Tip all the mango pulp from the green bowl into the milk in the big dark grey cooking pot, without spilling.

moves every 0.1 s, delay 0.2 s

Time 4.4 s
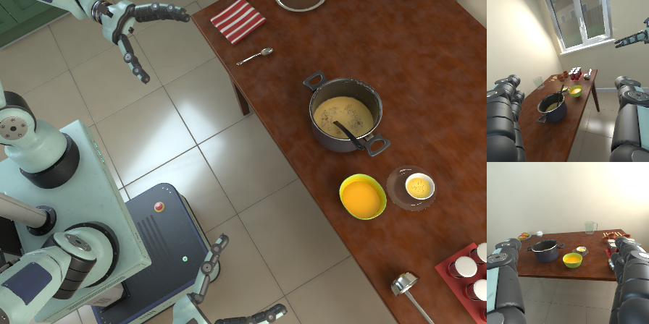C567 R470714276577507564561519424152t500408677i515590678m485590678e388627247 L420697415582507444444525421152t500592677i515409678m485409678e309627427

hold
R501501502499499499500
R503503505497498499500
R507506511493496497500
R512510518489494495500
R517515526484491493500
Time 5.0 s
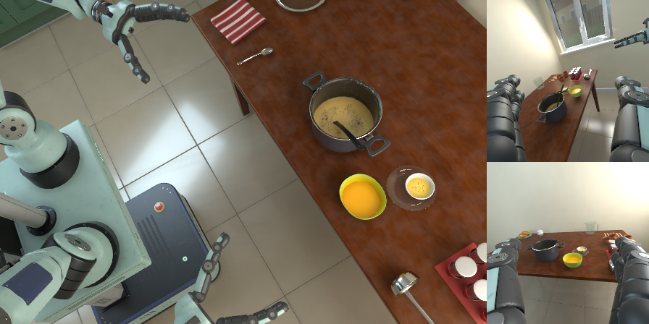C567 R472716278575508566564514425152t500408677i515590678m485590678e390628247 L420697414582507444444525421152t500592677i515409678m485409678e309627427

R520518531479489492500
R522520534477487491500
R523521535476486490500
R524522535475486490500
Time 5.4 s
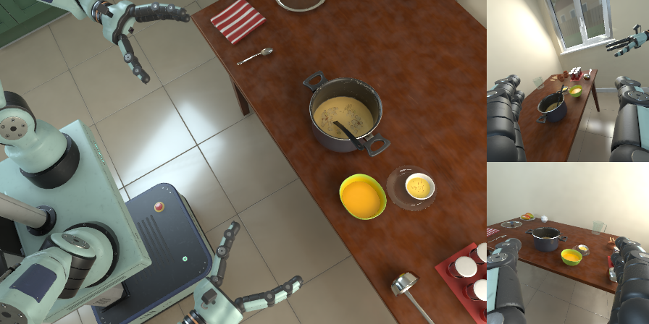C567 R481724293564521574577482439152t500408677i515590678m485590678e396630246 L420697415582507444444525421152t500592677i515409678m485409678e308627427

R524522533474487490500
R523521532474487490500
R523521531474486489500
R523521529474486489500
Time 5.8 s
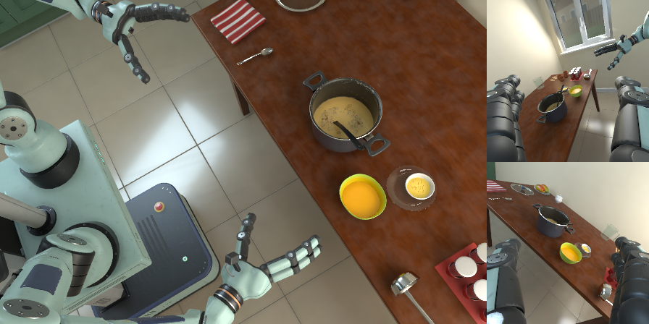C567 R489733305554536576581455463152t500408677i515590678m485590678e404633248 L420697415582507444444525421152t500592677i515409678m485409678e308627427

R523521527474486490500
R522521526474487490500
R522521525474487489500
R521521524474486489500
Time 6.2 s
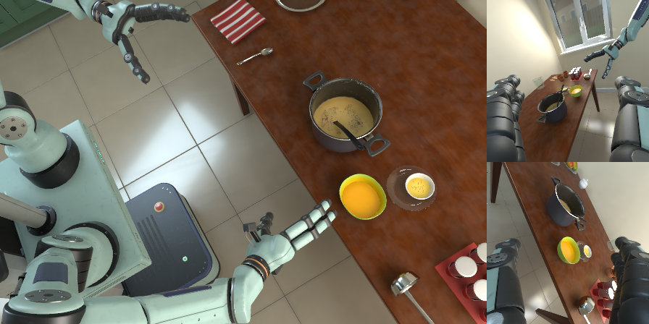C567 R499743317546555569576435501152t500408677i515590678m485590678e413636252 L420697414582507444444525421152t500592677i515409678m485409678e308627427

R521522522474486489500
R520521520474487489500
R519520518476488490500
R518518516478489491500e517505532
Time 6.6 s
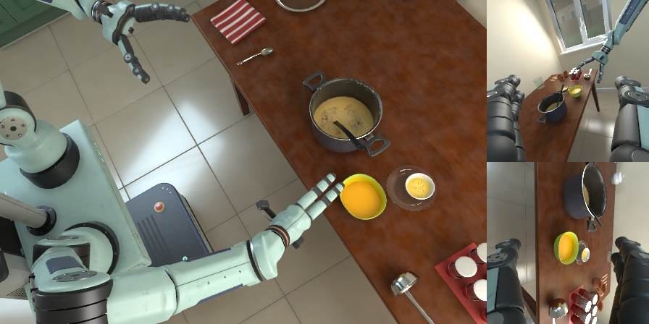C567 R508753326543571555561432541152t500408677i515590678m485590678e422639260 L420697414582507444444525421152t500592677i515409678m485409678e308627427

R516516513480490491500e514504535
R514515510481490492500e511502539
R513516510481490492500
R514517509481490492500
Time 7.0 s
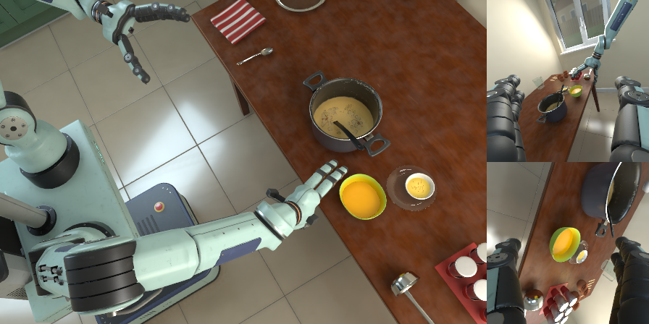C567 R515760332545580540543441568152t500408677i515590678m485590678e428641274 L420697414582507444444525421152t500592677i515409678m485409678e308627427

R514517509481490492500
R514518508479489491500
R515520508477488490500
R516522507476488490500
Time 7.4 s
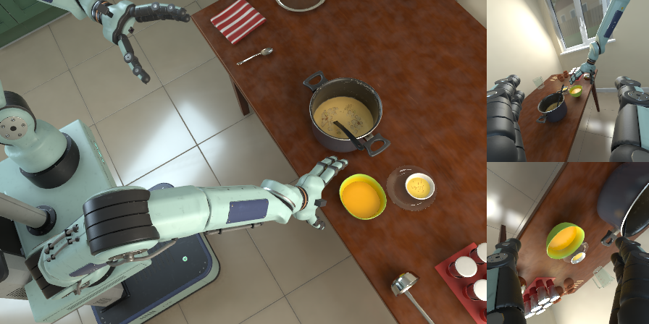C567 R522768335551583523521462590152t500408677i515590678m485590678e431643295 L420697414582507444444525421152t500592677i515409678m485409678e309627427

R516521506477488490500
R513518504480490491500
R509515501483492493500
R507510500488494494500e494516536
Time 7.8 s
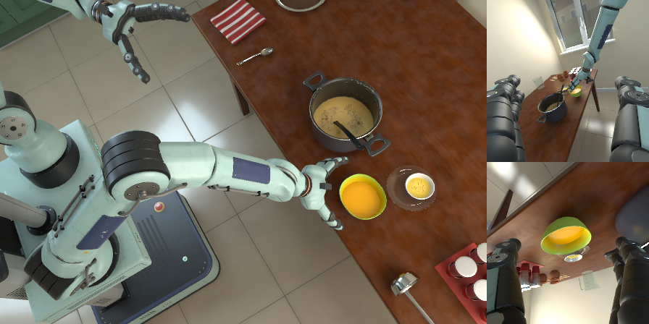C567 R528775338558581509503487599152t500408677i515590678m485590678e431651320 L420697415582507444444525421152t500592677i515409678m485409678e309627427

R504507500492496496500e496512524
R502504499e497507514
R501502499498500499500e499504507
Re500501502
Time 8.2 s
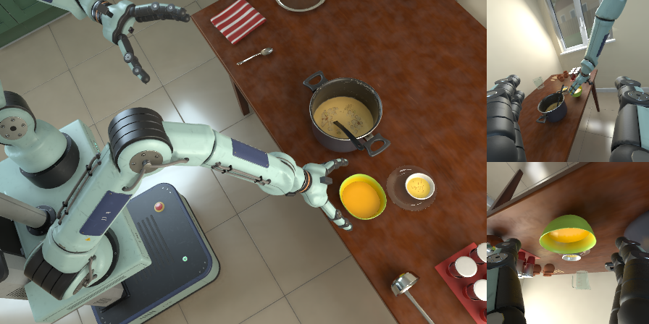C567 R530778338562578503496499600152t500408677i515590678m485590678e429656330 L420697415582507444444525421152t500592677i515409678m485409678e309627427

hold
hold
hold
hold
R503503500
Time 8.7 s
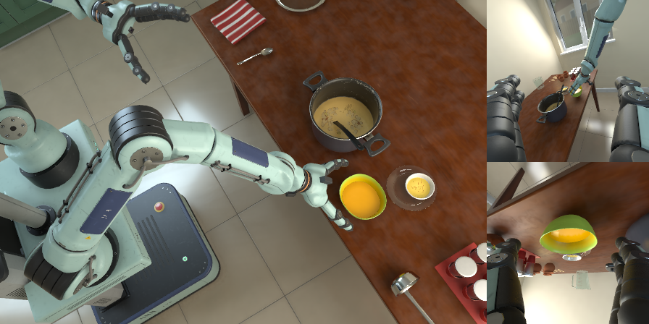C567 R530779338563578502496500600152t500408677i515590678m485590678e429656330 L420697415582507444444525421152t500592677i515409678m485409678e309627427

R506507500
R512514499
R516519499
R518523500
R519523500
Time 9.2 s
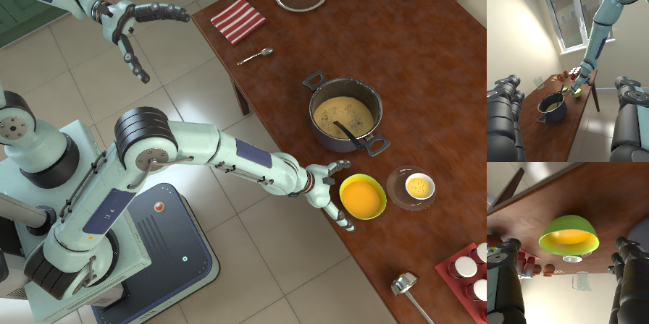C567 R534783337562578502497500600152t500408677i515590678m485590678e434662331 L420697415582507444444525421152t500592677i515409678m485409678e309627427

R517521501
R514517500
R509511500
R505507500
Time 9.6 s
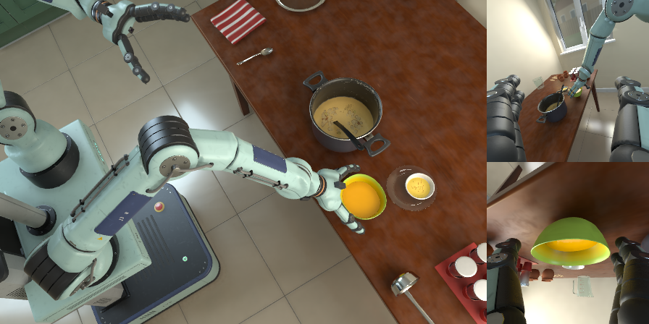C567 R541792338562578502497500600152t500408677i515590678m485590678e440671331 L420697415582507444444525421152t500592677i515409678m485409678e309627427

hold
hold
hold
Rt500502500i500498500m500499500
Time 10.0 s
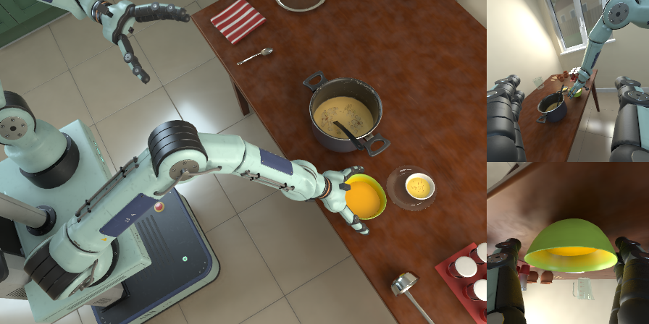C567 R543795338563578502497500600152t500408677i515590678m485590678e442673331 L420697415582507444444525421152t500592677i515409678m485409678e309627427

Rt500505500i500495500m500495500
hold
Rt500504500i500496500m500496500
Rt500504500i500496500m500496500
Ri500496500m500496500
Rt500503500i500496500m500496500
Rt500503500i500496500m500501500
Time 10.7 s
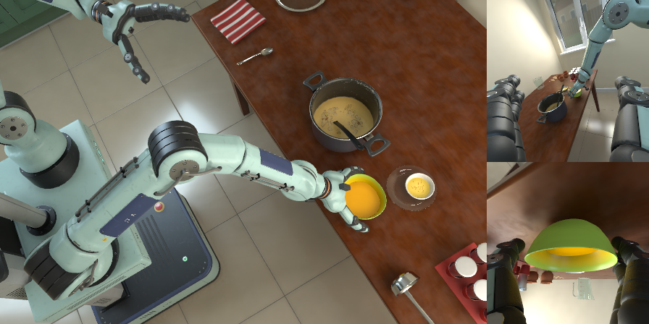C567 R543794338563578502497500600142t500417677i515581679m485581678e442673331 L420697415582507444444525421152t500592677i515409678m485409678e309627427

Ri500496500
Rt500503500i500497500
Rt500503500i500497500
Ri500497500
Rt500503500i500497500
Ri500497500
Ri500497500
Rt500502500i500497500
Ri500497500
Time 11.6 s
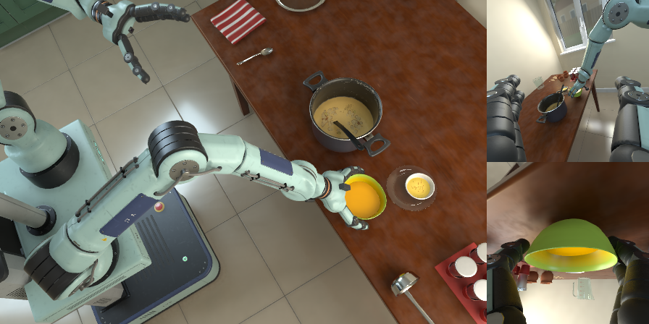C567 R543794338563578502497500600130t500425677i515571679m485584678e442673331 L420697415582507444444525421152t500592677i515409678m485409678e309627427

Ri500496500
Rt500501500
Rt500502500i500501500
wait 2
Rt500501500
hold
Ri500501500
hold
Rt500501500
Ri500501500
Rt500498500i500499500m500499500
Rt500502500i500496500m500496501
Rt500499499i500498499m500498499
Rt500501499i500496499m500496499
Ri500501500m500497500
Rt500501500m500495500
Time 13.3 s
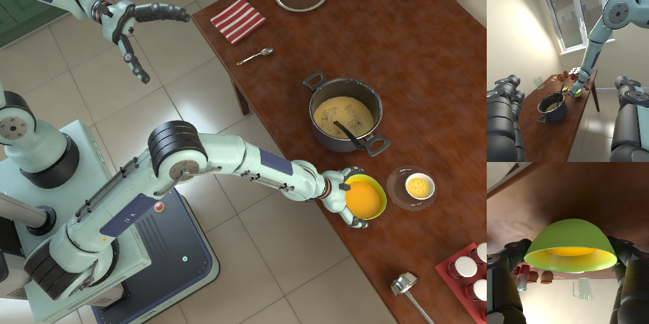C567 R543794338563578502497500600124t500429677i515569678m485581678e442673331 L420697415582507444444525421152t500592677i515409678m485409678e309627427

Rt500502500m500495500
Rm500495500
Rt500502500m500501500
Rt500501501i500497500m500497501
Rt500506502i500493501m500493502
Rt500510502i500490501m500488502
Rt500510501
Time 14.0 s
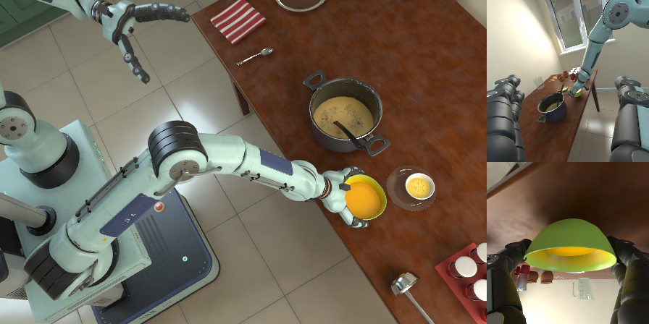C567 R543794338563578502497500600117t500431677i515568679m485574678e442673331 L420697415582507444444525421152t500592677i515409678m485409678e309627427

R500498500t500511501i500491501
R499495501
R496489502
R492484504
R487478507
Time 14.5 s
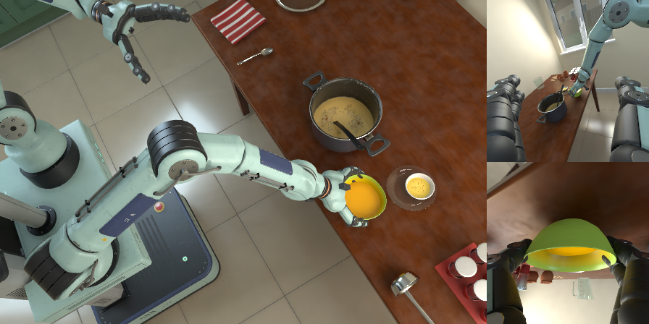C567 R542793338562578502497500600116t500432677i515567679m485573678e441672331 L420697415582507444444525421152t500592677i515409678m485409678e309627427

R482473510
R477470513
R474468516
R473468520500499500500
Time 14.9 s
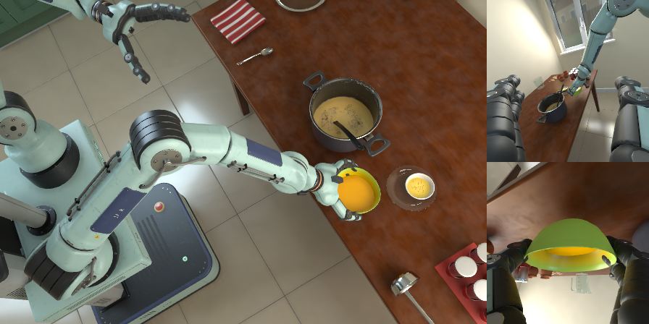C567 R535782342563578502496500600117t500432677i515567679m485574678e432662334 L420697414582507444444525421152t500592677i515409678m485409678e309627427

R473469524
R475470528
R477472531
R481474535
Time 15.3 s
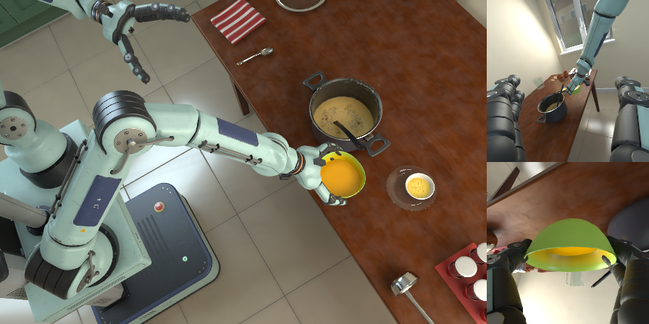C567 R524770351563578504495499600116t500432677i515567679m485574678e418653340 L420697414582507444444525421152t500592677i515409678m485409678e309627427

R485476538
R490479541500499500500
R494482544
R498485545500499501500
